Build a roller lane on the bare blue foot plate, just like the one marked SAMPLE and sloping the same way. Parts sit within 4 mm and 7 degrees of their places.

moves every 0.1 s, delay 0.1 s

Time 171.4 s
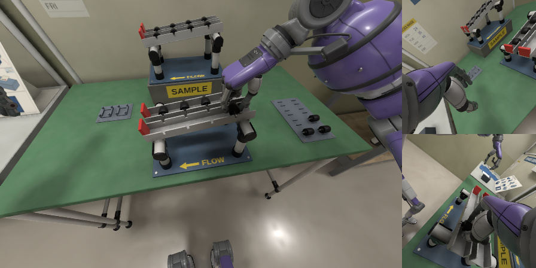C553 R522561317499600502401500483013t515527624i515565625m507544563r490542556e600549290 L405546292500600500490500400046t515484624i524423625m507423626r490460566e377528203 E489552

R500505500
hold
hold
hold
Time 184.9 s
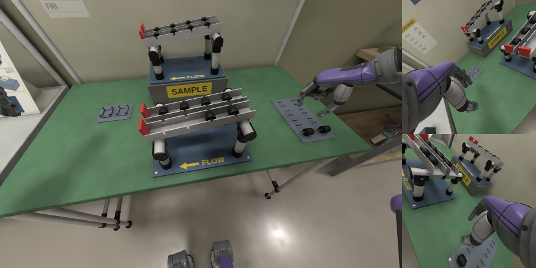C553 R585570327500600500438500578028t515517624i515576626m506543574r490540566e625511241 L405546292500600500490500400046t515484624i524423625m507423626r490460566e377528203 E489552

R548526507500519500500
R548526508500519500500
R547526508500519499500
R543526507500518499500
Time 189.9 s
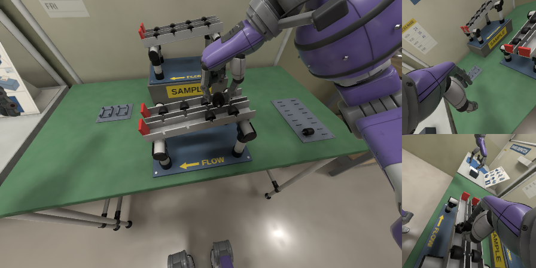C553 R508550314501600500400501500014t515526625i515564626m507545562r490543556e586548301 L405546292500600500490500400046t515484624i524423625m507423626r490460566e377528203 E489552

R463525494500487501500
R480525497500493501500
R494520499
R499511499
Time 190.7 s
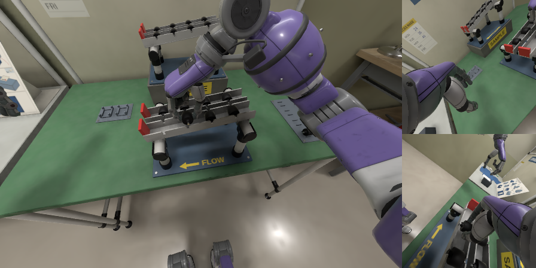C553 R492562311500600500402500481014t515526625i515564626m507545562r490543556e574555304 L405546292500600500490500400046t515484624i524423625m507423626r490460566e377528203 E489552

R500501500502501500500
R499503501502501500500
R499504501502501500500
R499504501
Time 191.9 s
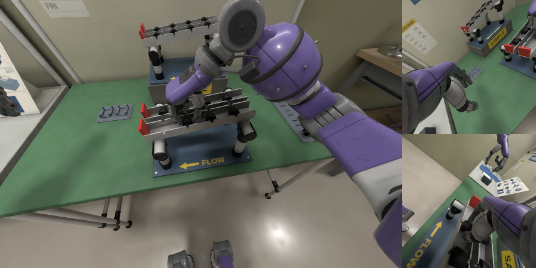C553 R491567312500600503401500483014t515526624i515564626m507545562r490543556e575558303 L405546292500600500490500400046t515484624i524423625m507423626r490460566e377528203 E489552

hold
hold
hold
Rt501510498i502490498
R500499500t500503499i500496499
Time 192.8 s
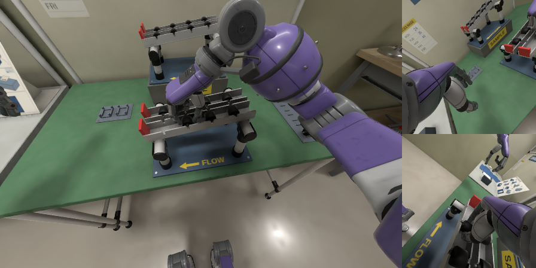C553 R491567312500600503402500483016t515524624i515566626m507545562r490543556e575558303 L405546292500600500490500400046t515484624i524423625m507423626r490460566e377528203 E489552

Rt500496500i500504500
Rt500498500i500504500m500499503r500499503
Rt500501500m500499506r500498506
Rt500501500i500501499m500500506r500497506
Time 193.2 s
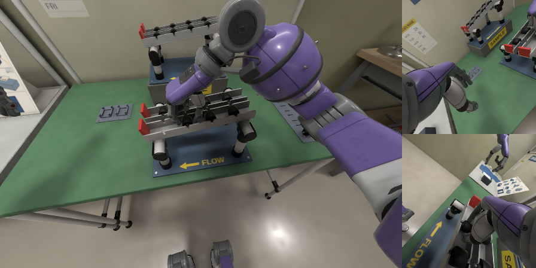C553 R491567312500600503401500483021t515521624i515570626m507544563r490542556e575558303 L405546292500600500490500400046t515484624i524423625m507423626r490460566e377528203 E489552

R500493500t500497500i500504499m500500506r500499506
R501479500500501500500t500495500i500505500m500500502r500500504
R508470501500504500500m500500502r500500503
R523469504500510500500i500502500m500500504
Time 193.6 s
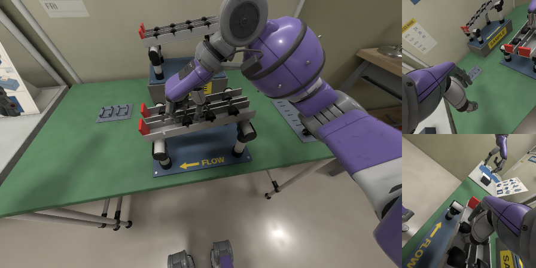C553 R491563312500600503401500483025t515520624i515574625m507544570r490540564e574555304 L405546292500600500490500400046t515484624i524423625m507423626r490460566e377528203 E489552

R538476506500515500500r500500501
R545486506499517500500
R547494507499518500500
R548498508499519500500
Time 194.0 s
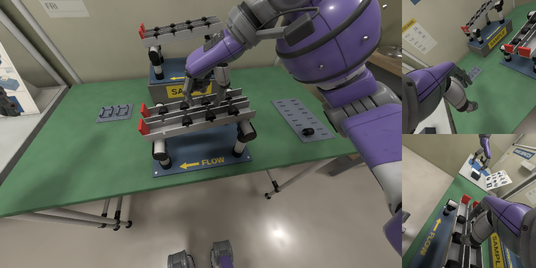C553 R506552314500600503400500503027t515518624i515576625m507544574r490540566e585550301 L405546292500600500490500400046t515484624i524423625m507423626r490460566e377528203 E489552

R548500508500519500500
R549500508500520500500
R549500507499520500500e541485460
R549500507499519500500e538480457
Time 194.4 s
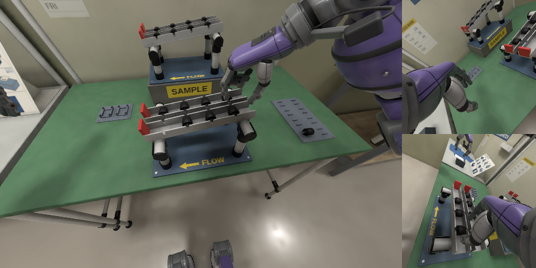C553 R526552317500600502405499531028t515518624i515576625m507544574r490540566e604547287 L405546292500600500490500400046t515484624i524423625m507423626r490460566e377528203 E489552

R548501507500519499500e535477454
R549504508500520499500e533467448
R547509508499519500500
R543518507500517500500e519435441
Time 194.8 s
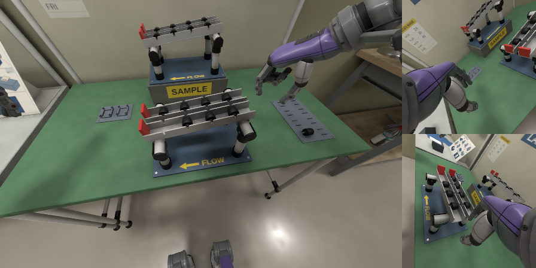C553 R548553320501600501419500558028t515518624i515576625m507544574r490540566e620537266 L404547292500600500490500400046t515484624i524423625m507423626r490460566e377528203 E489552

R543525507500517500500e508436448
R545529507500518500500
R546532507500518500500
R547533507501518500500
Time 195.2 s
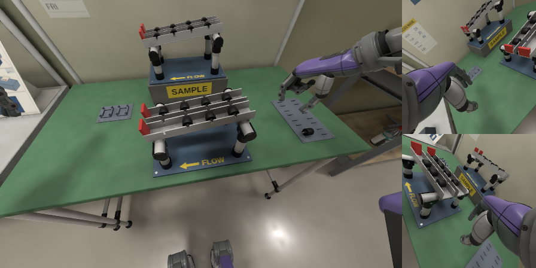C553 R566563324501600500436500577028t515518624i515576625m507544574r490540566e625513245 L405547292500600500490500400046t515484624i524423625m507423626r490460566e377528204 E489552

R546533507501518500500
R546533507500519500500
R544533507500518500500
R542532506500517500500
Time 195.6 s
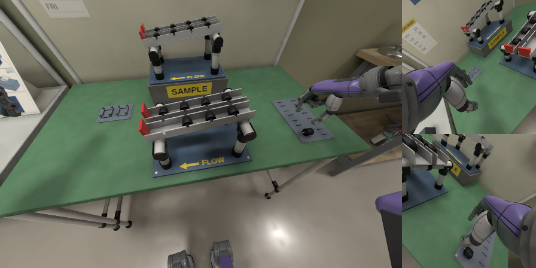C553 R586577327500600500460500591028t515518624i515576625m507544574r490540566e624506239 L405547292500600500490500400046t515484624i524423625m507423626r490460566e377528203 E489552

R537529505500515500500
R525523504500510499500
R514516503500506499500
R505508501
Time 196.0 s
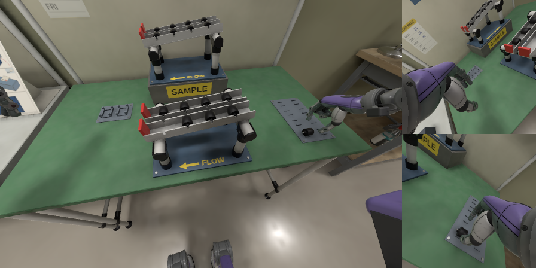C553 R602589329500600500480500598028t515518624i515576625m507544574r490540566e624507241 L404547292500600500490500400046t515484624i524423625m507423626r490460566e377528203 E489552

R501502500
hold
hold
hold
R500506500t500501500i500499500
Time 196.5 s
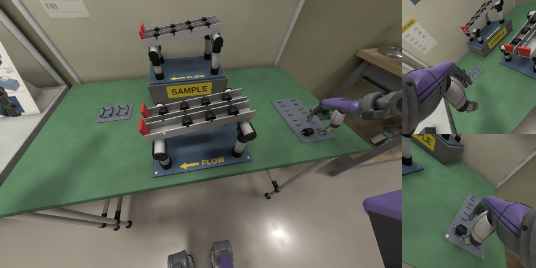C553 R603591329500600500482500598028t515518624i515576625m507544574r490540566e624508242 L405547292500600500490500400046t515484624i524423625m507423626r490460566e377528203 E489552

R500512500t500505500i500495500
R500516500
R500517500t500505500i500495500
R500514500t500504500i500495500
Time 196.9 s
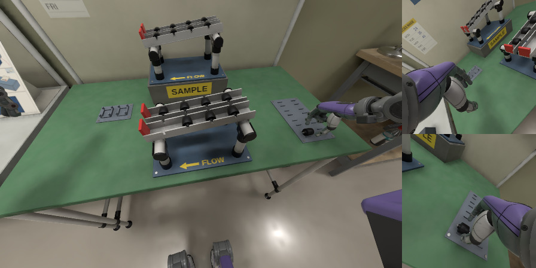C553 R603596329500600500482500598022t515521624i515573625m507544574r490540566e625510243 L405547292500600500490500400046t515484624i524423625m507423626r490460566e377528203 E489552

R500509500t500504500i500495500
Rt500504500i500495500
R500502500t500504500i500495500
Rt500499500i500499500
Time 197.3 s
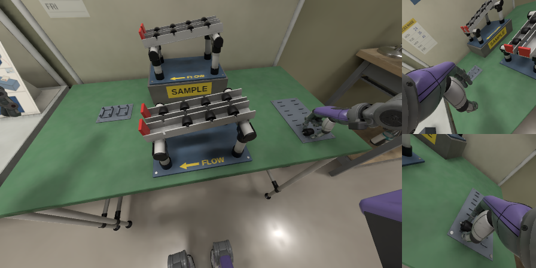C553 R603600329500600500482500598015t515526624i515568626m507544574r490540566e625512245 L405547292500600500490500400046t515484624i524423625m507423626r490460566e377528203 E489552

Rt500504499i501495499m500500499r500500499
Rt501510497i502490497m500500497r500500497
Rt501513497i502487496
Rm500500497r500500497
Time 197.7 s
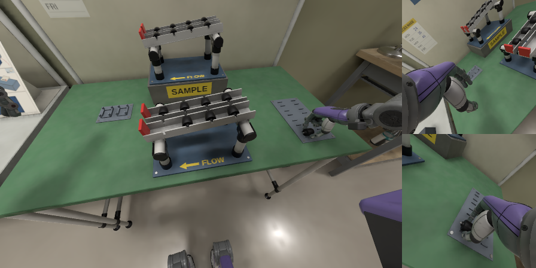C553 R603600329500600500482500598013t515527624i516566625m507544572r490540564e625512245 L405547292500600500490500400046t515484624i524423625m507423626r490460566e377528203 E489552

Ri501487497m500500497r500500497
R499497499t501512497i501488497m500500497
R497485499500499500500m500500497r500500497
R492472499500497500500
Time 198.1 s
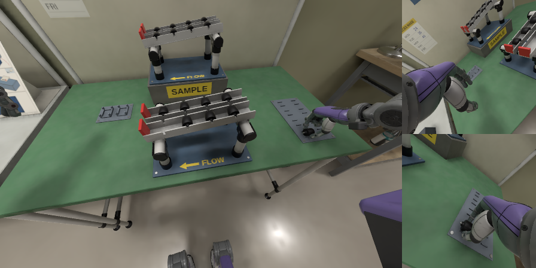C553 R603599329500600500482500598013t515527624i515566625m507544569r490540561e625512245 L405547292500600500490500400046t515484624i524423625m507423626r490460566e377528203 E489552

R479465497500492500500m500500497r500501497
R465464495500488500500e499493490
R458465494500485500500m500500497r500501498e500497493
R455465493500484501500
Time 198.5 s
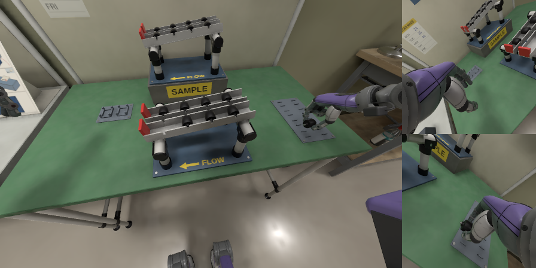C553 R592584327501600500469500595013t515527624i515566625m507544565r490541557e624507241 L405547292500600500490500400046t515484624i524423625m507423626r490460566e377528203 E489552

R455467492499484501500
R455467492499484500500m500501498r500501499
R454467493500484500500
R455467494500484501500
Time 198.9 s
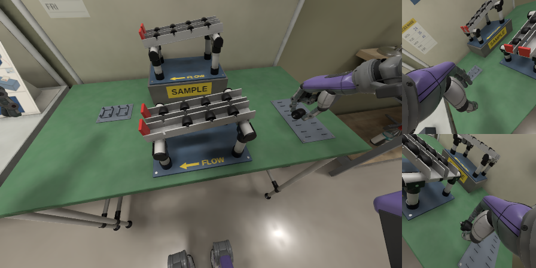C553 R573569324501600500447500585013t515527624i515566625m507545563r490542556e624507241 L405547292500600500490500400046t515484624i524423625m507423626r490460566e377528203 E489552

R457469494499484501500
R457470493499484501500
R461475494500486501500e491569552
R462478494500487501500e479567559
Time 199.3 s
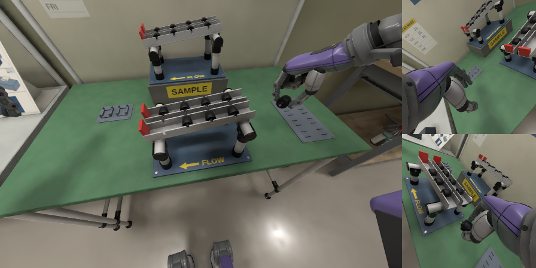C553 R554556321500600500429500570013t515527624i515566625m507545562r490542556e625521253 L405547292500600500490500400046t515484624i524423625m507423626r490460566e377528203 E489552

R458482494500485500500
R452490493500483499500
R446496492500481499500
R445499491499480500500
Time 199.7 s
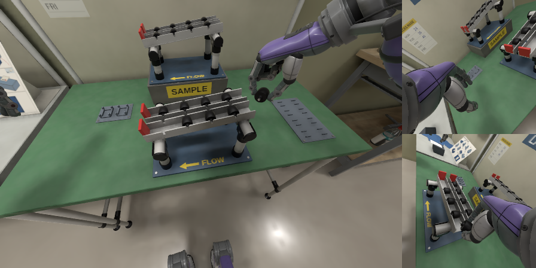C553 R535550318500600500414500552013t515527624i515566625m507545562r490542556e613543278 L405546292500600500490500400046t515484624i524423625m507423626r490460566e377528203 E489552

R445501490499480501500
R446502491500481501500
R446504491500481500500
R446505491500481500500
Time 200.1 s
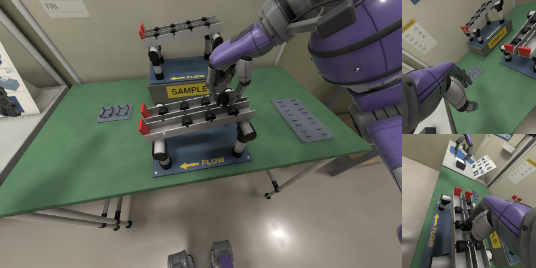C553 R511550314500600500403500524013t515527624i515566625m507545562r490542556e593548296 L405546292500600500490500400046t515484624i524423625m507423626r490460566e377528203 E489552

R445506491500481501500
R445507491500481501500
R449511492500482501500
R455520493501484501500
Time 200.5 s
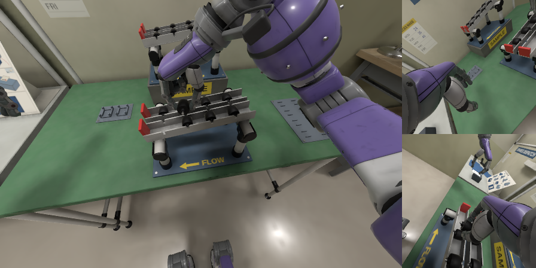C553 R488553310501600499400501495013t515527624i515566625m507545562r490542556e571550307 L405546292500600500490500400046t515484624i524423625m507423626r490460566e377528203 E489552

R468525494501488501500
R484524497500494501500
R496518499
R500509501
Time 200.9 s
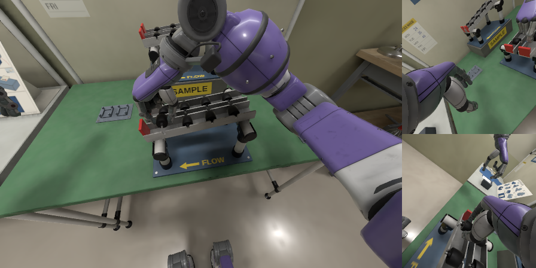C553 R476563308500600500402500481013t515527624i515566625m507545562r490542556e560555308 L405547292500600500490500400046t515484624i524423625m507423626r490460566e377528203 E489552

hold
R500500500
hold
hold
R500502501501499500500
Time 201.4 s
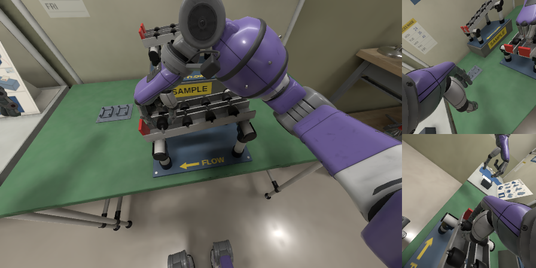C553 R476564308500600500402500481013t515527624i515566625m507545562r490542556e560556307 L405546292500600500490500400046t515484624i524423625m507423626r490460566e377528203 E489552

R500504502502498500500
R500505501
R500504501
R500504500
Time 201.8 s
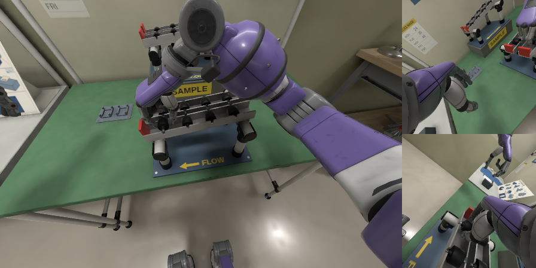C553 R476566309500600501402500480013t515527624i515566625m507545562r490542556e560557307 L405546292500600500490500400046t515484624i524423625m507423626r490460566e377528203 E489552

R500505500
R500505500
R500505500
R500505500
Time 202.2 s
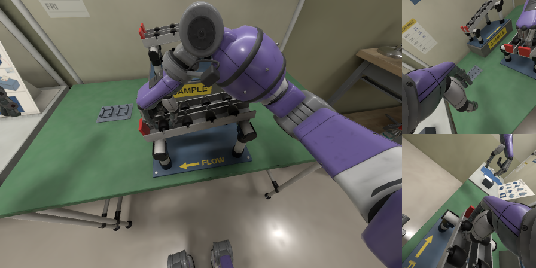C553 R476568309500600502402500480013t515527624i515566625m507545562r490542556e561558306 L405546292500600500490500400046t515484624i524423625m507423626r490460566e377528203 E489552

R500504500
hold
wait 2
Rt500511497i502489497r500501500
Rt500504499i501495499
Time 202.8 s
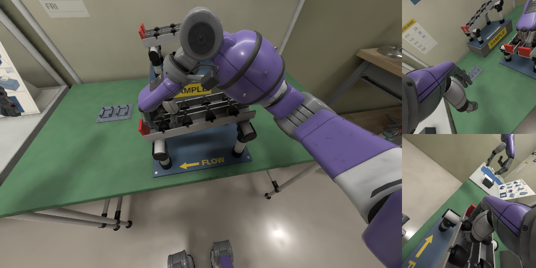C553 R476569309500600501402500480014t515527624i515566625m507545562r490543556e561559306 L405546292500600500490500400046t515484624i524423625m507423626r490460566e377528203 E489552

Rt500499500i500501500r500499500
Rt500499500r500499500
Rt500499500i500502500
Rt500498500i500502500
Rt500497500i500502500
Rt500498500i500502500m500500501r500500501
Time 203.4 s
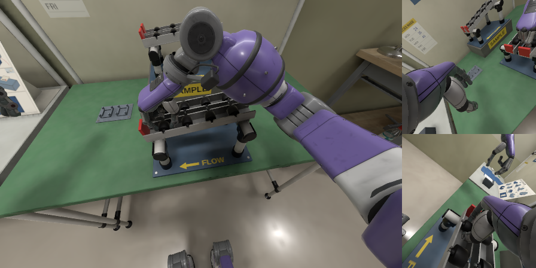C553 R476569309500600501402500480018t515524624i515569625m507545562r490542556e561559306 L405546292500600500490500400046t515484624i524423625m507423626r490460566e377528203 E489552

Rm500499505r500499505
R500495500t500497500i500504500m500498507r500499506
R500483500t500492500i500509500m499498508r500499506
R503471500t500487500i500514500m499500506r500499505
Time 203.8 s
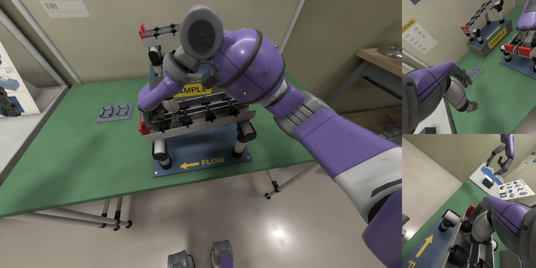C553 R476568309500600501402500480022t515521624i515572626m507543568r490541561e561559306 L405546292500600500490500400046t515484624i524423625m507423626r490460566e377528203 E489552

R515466502500503500500t500484500i500515500m500501504r500499504
R528468504500506500500t500489500
R541477505500507500500m500500501
R548486506500508500500m500500501
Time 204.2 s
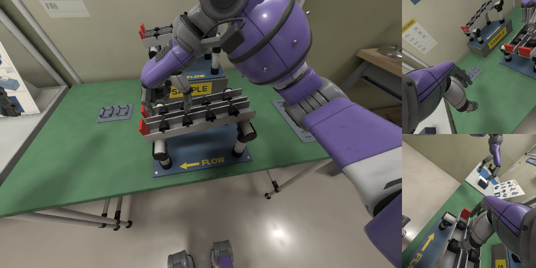C553 R484554310500600502401500485046t515505624i515589626m506544573r490540566e564552308 L405547292500600500490500400046t515484624i524423625m507423626r490460566e377528203 E489552

R551489507500509500500
R550490506499510500500
R551490506499510499500
R551490506500509499500
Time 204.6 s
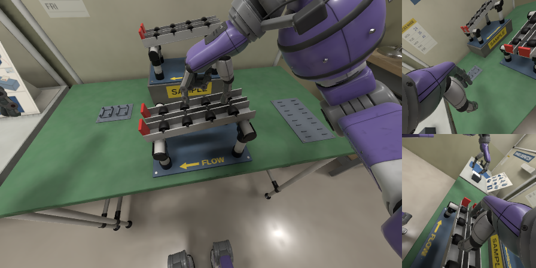C553 R506549313499600502400499499047t515504624i515589626m506544574r490540566e582550303 L405547292500600500490500400046t515484624i524423625m507423626r490460566e377528203 E489552

R550490507500509499500
R550489507500509499500
R550490507499509500500
R551490507500510500500e536487468
